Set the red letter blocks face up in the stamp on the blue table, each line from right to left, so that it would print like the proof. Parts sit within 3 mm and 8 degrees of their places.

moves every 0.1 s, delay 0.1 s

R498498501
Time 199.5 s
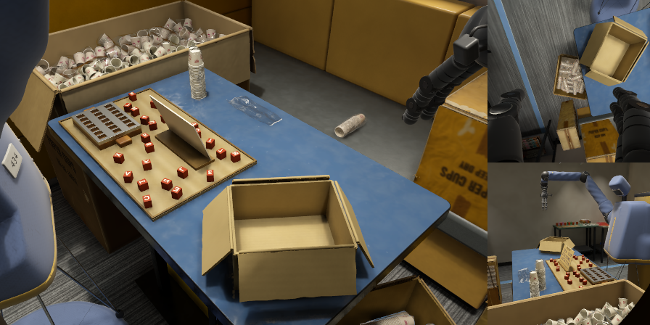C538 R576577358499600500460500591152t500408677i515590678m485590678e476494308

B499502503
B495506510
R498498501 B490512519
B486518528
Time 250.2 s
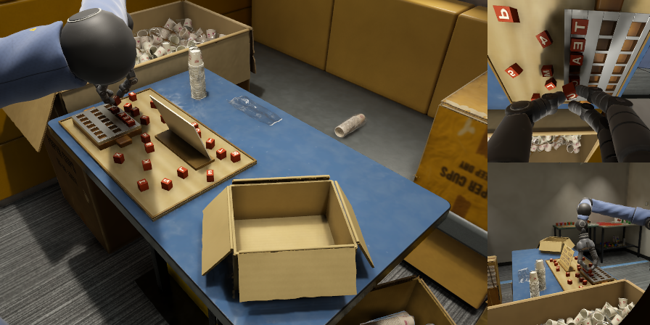C538 R400659538472593525421492440010t500483676i515521679m485510676e442566411

R490504503500524513500
R493505502500517510500
R496504501500510506500
R498502500500504503500i500488496
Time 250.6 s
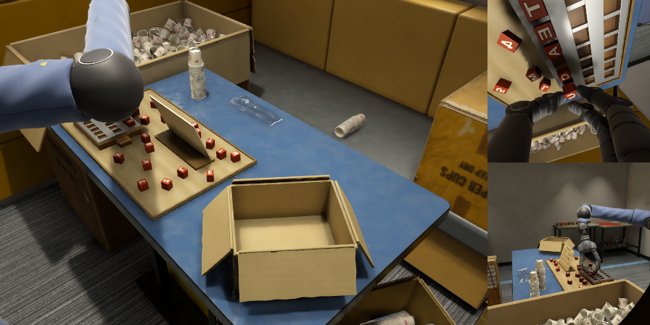C538 R396661540466587535408477467010t500483676i515521679m485510676e444579403

hold
hold
hold
R499499498500501499500
R499500498499503499500
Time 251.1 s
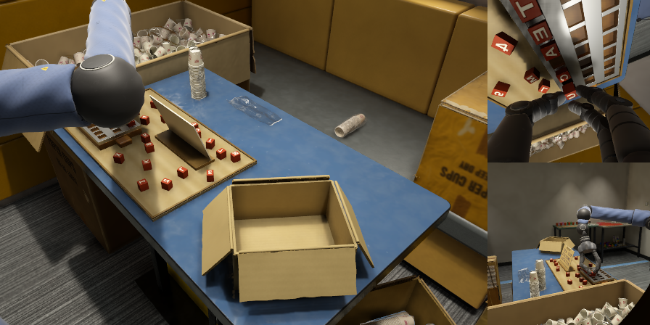C538 R396662540466587535408476469010t500483676i515521679m485510676e444581402

R499502498499503499500
R499503499
R499503499
R499503499
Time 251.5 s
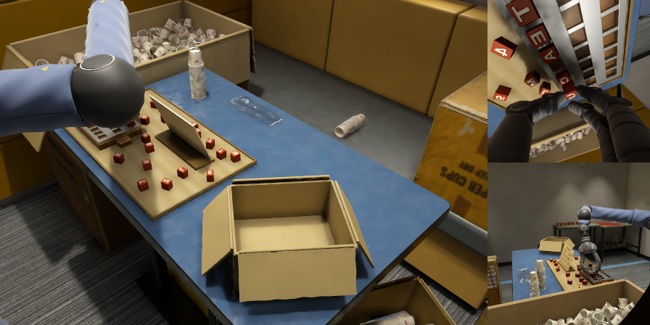C538 R396663540468588536407477473010t500483676i515521679m485510676e444581402

R499503499
R499503499
R499503499
R499503499
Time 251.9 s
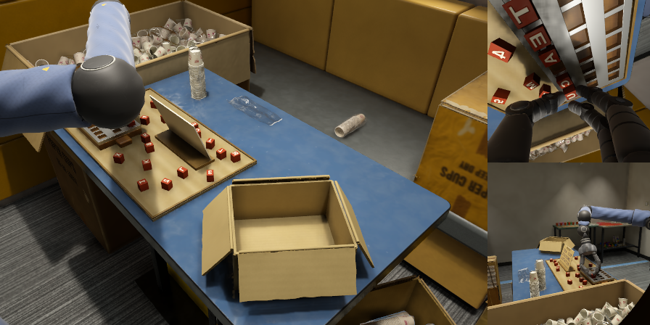C538 R396666540468588535407477473010t500483676i515521679m485510676e444582402

R499502500
hold
hold
hold
R498499499t500503499i500493498
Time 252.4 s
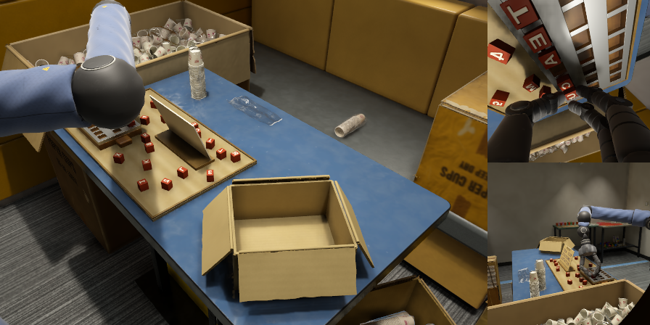C538 R396667540467588535407477472010t500483676i515521679m485510676e444582402

Rt500499500i500499500
R498499498t500498500i500502500m500502500
R498497498t500498500i500503500m500503500
R498493499498500498500
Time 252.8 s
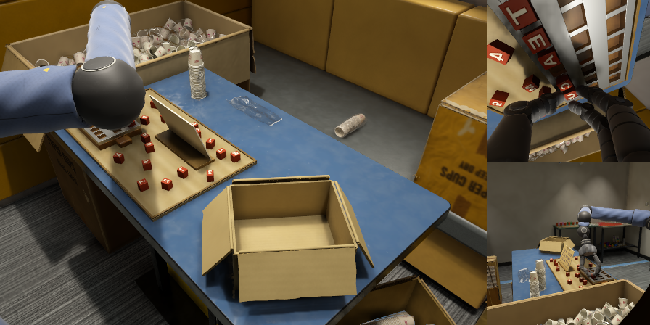C538 R396667539468588536407477472013t500481676i515522679m485511676e445582402

R498488500495500496500i500501500e497479516
R495485500491499494500i500498500e494465527
R493487499488499492500t500498500i500499500m500506501e488451539
R489490499486499490500t500497500m500507501e484447547
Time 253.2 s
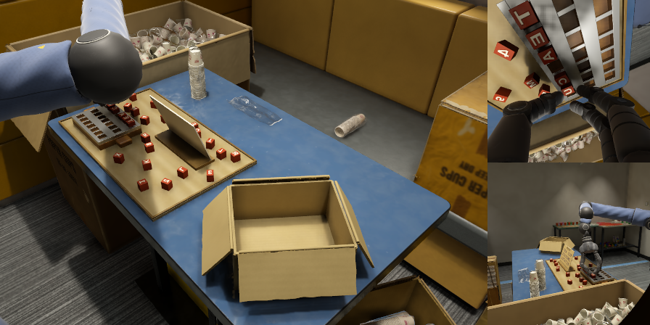C538 R395663539472591529406479474016t500480676i515523679m485513676e443573408

R484494498485500489500m500507502e480450553
R485499498485500489500i500500499m500505501
R488502498485499489500m500503501
R493505499489499493500
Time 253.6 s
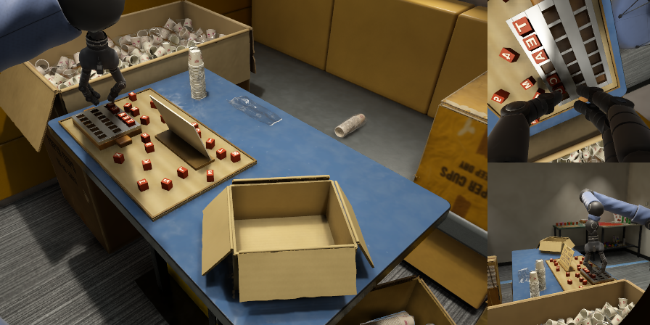C538 R390662538488599505403490477022t500477676i515522678m485521677e435551430

R498506500
R502506498
R502506498t500499501
R501504499t500498501
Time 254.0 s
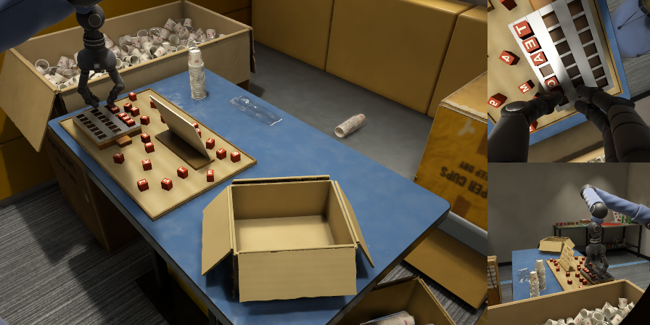C538 R390665538492600498403492477021t500479675i515522678m485522678e430544441

R499503500500500500500t500496502
hold
Rt500495502
Rt500494503
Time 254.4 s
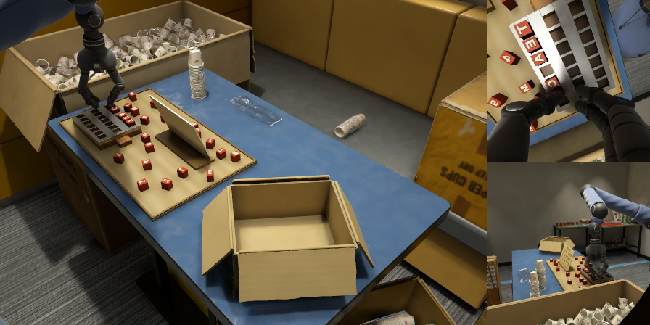C538 R390665538493600498403493477020t500479675i515522678m485522678e429543442

R499499499
R500494499t500493503
R503493499
R508493498
R516494497500497500500t500502499
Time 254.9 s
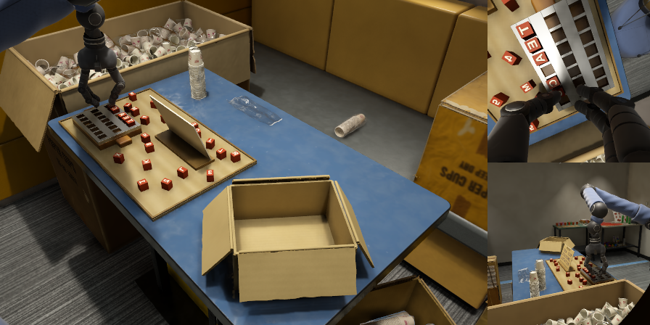C538 R390663538493600498403492477026t500473678i515522678m485522678e429543441

R525495497500492499500
R535498496499485497500t500503499e496490497
R543499495499479496500e492484500
R546501495498473496500
